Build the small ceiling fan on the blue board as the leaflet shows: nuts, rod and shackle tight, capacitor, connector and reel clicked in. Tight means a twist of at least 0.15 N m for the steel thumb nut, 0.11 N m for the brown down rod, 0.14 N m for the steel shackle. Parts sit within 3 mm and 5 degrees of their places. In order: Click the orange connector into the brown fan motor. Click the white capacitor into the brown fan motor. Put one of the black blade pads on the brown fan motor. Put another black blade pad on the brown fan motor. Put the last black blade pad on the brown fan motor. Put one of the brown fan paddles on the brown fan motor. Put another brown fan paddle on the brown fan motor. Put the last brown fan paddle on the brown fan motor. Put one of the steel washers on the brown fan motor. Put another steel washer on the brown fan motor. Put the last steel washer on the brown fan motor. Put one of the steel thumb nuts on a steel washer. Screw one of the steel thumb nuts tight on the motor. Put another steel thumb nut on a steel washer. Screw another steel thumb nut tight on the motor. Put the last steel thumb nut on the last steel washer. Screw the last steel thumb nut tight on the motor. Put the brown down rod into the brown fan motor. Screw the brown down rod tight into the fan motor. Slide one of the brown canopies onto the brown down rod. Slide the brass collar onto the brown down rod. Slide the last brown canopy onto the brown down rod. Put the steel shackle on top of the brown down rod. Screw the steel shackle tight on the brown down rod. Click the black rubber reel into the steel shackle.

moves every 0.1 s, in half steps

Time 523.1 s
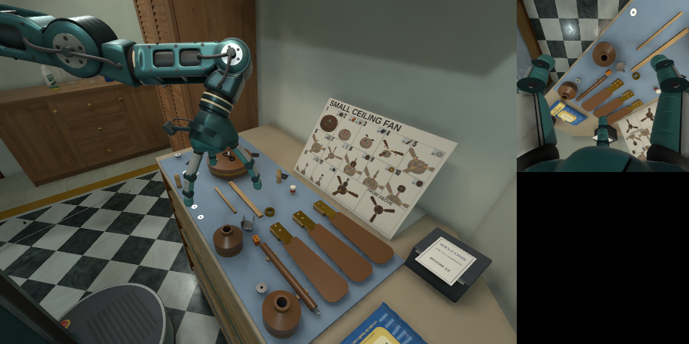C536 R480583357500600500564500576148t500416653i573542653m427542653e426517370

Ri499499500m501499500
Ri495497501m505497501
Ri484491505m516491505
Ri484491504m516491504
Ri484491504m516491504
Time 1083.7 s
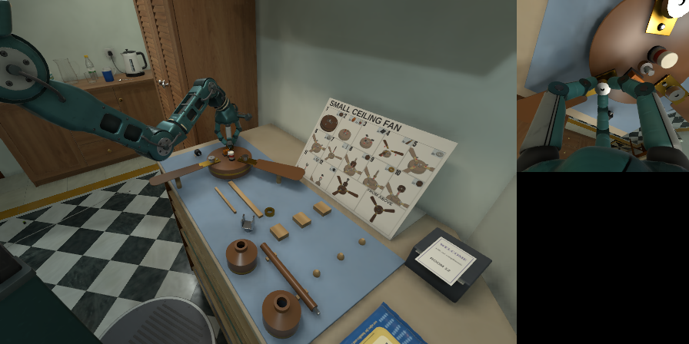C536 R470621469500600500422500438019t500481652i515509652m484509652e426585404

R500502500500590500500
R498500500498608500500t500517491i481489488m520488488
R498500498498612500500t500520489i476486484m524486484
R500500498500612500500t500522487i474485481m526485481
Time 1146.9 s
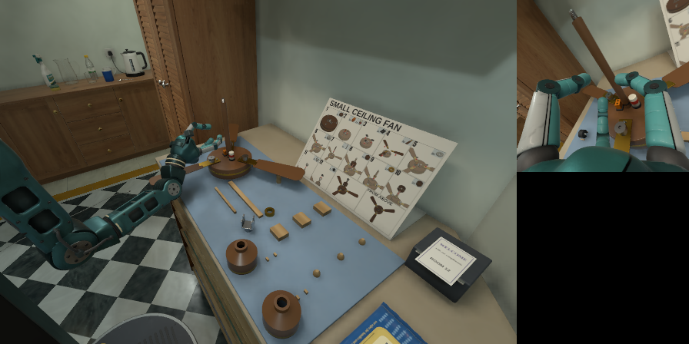C536 R460598440560496580541587474043t500470653i526515652m474515652e397608334

R500478500e500478500
R500462500e500464500
R500450500e500458500
R500448500e500456500
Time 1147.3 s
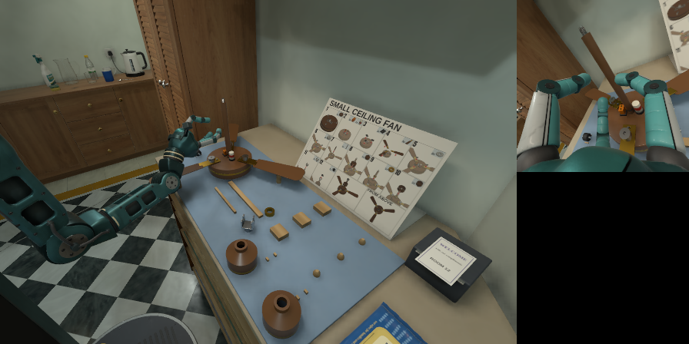C536 R460592440560496580541587474043t500470653i526515652m474515652e397601334

R500452500e500456500
R500456500e500456500
R500456500e500458500
R500460500e500458500
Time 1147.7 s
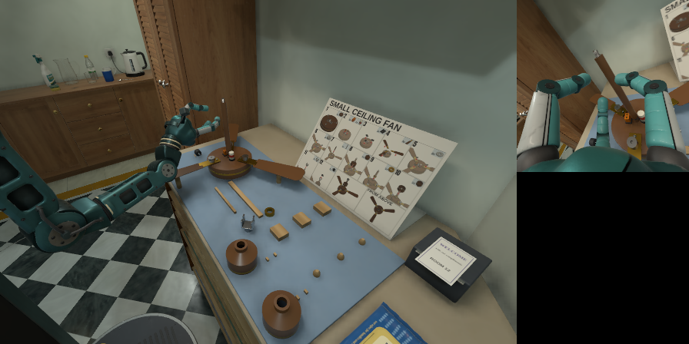C536 R460580440560496580541587474043t500470653i526515652m474515652e397592334

R500460500e500458500
R500460500e500458500
R500466500e500458500
R500482500e500468502
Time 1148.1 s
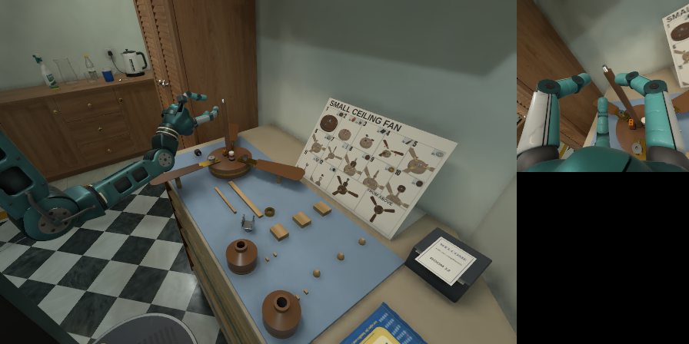C536 R460572440560496580541587474043t500470653i526515652m474515652e397583334

R500494500
hold
hold
hold
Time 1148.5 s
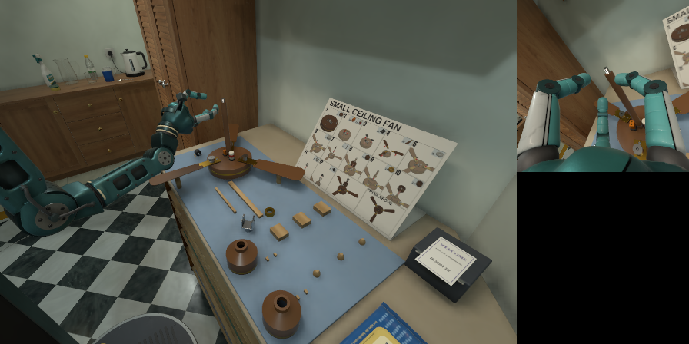C536 R460572440560496580541587474043t500470653i526515652m474515652e398581334

R500498500500498500500t500501500
R498496500503494504500t500505500i496498500m504498500
R499492504507486507500t500505500
R498482514509474507500t500505500
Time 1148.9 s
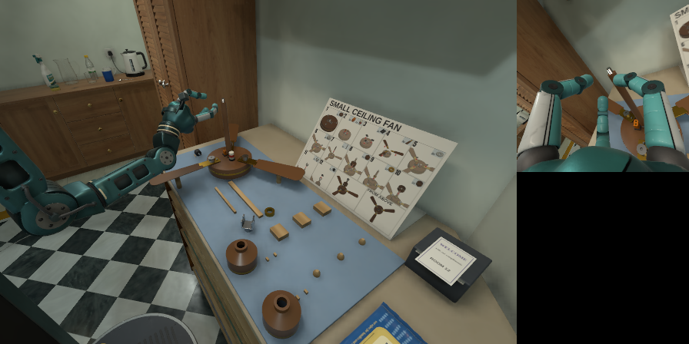C536 R460570441554495584540589480036t500475653i523513652m477513652e398581335

R495476525508460501500t500504500i496498500m504498500
R497468539505450491500t500502499i498499499m502499499
R499466553497446480500t500509496i488493495m512493495
R502466558484444472500t500501500i500500501m500500501
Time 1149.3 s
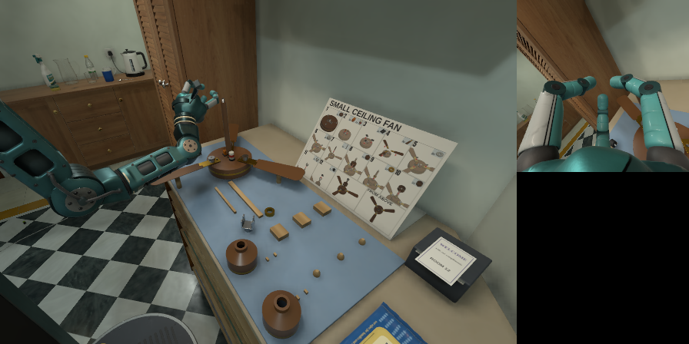C536 R458563451520491598553585497021t500481650i516509650m484509650e408579344

R506470556473444467500t500506499i493496498m506496498
R515472546461448467500t500496502i504502502m496502502
R521474537451454471500
R528476524442462474500i504502502m496502502
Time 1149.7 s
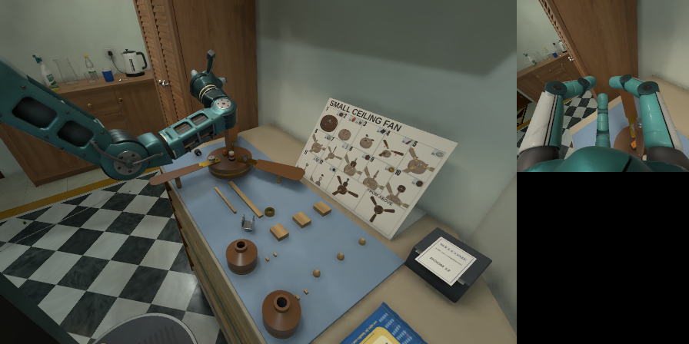C536 R460559460484520597571570497026t500479652i518511652m482510652e429567359

R534474511434468477500
R538472499428476480500
R539474490425484480500
R532480483422488479500
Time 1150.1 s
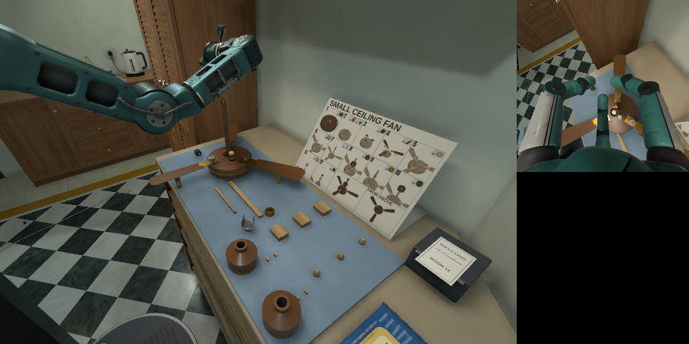C536 R468555459477568569583551477028t500478652i519511652m481511652e446547372

R519490479422488479500
R507510479425492480500
R501530482428496478500
R500544488438498476500
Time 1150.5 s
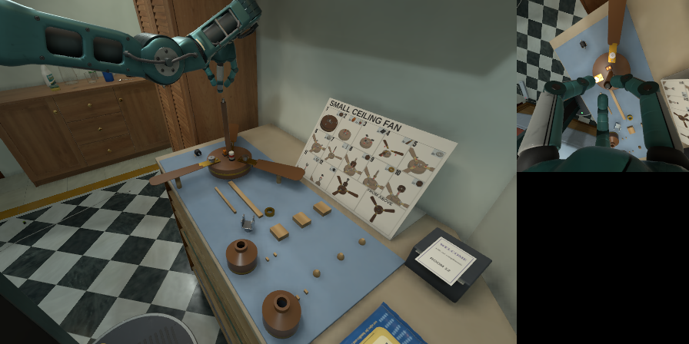C536 R470559453487597522590521462028t500478652i519511652m481511652e450526385

R503546493450502477500
R505538495467504480500
R506524497480504485500
R504512497491502491500
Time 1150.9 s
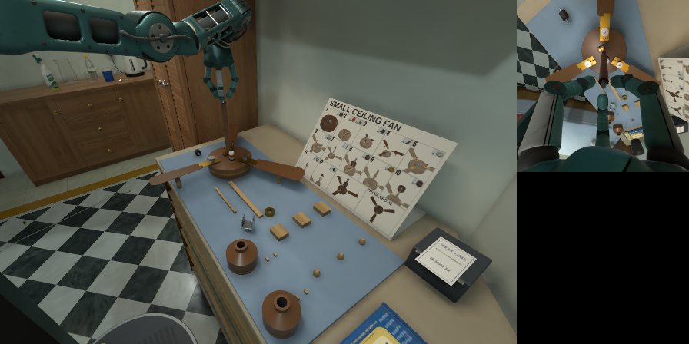C536 R471566451499600501591502458028t500478652i519511652m481511652e446517392

hold
hold
hold
hold
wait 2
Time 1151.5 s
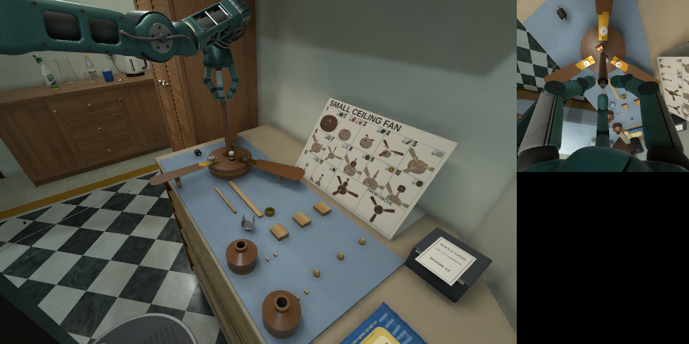C536 R471567451500600500590500457028t500478652i519511652m481511652e446517393

R500508500
R500516502
R500524502
R500526502
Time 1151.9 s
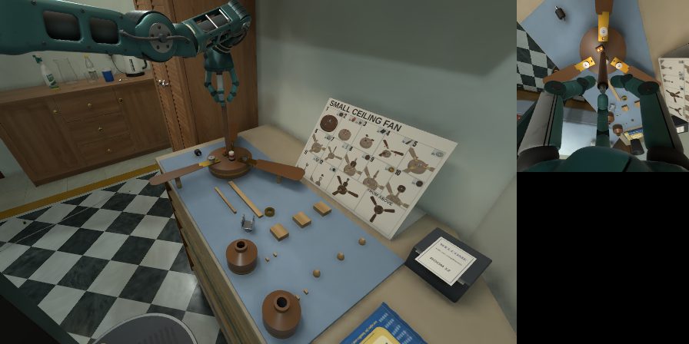C536 R471571452500600500590500457028t500478652i519511652m481511652e446516393

R500524500
R500514500
R500506500
hold
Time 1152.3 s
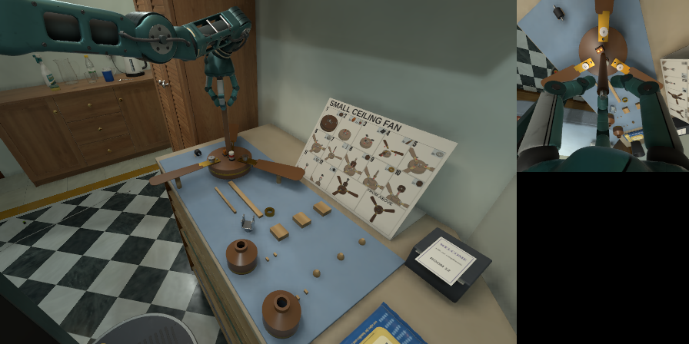C536 R471573452500600500590500457028t500478652i519511652m481511652e446517393

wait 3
Rt500505500i496498500m504498500
R500500500500502500500
R500500500500504500500t500505500i496497500m504498500
R500500498500506500500t500505500i496497500m504497500
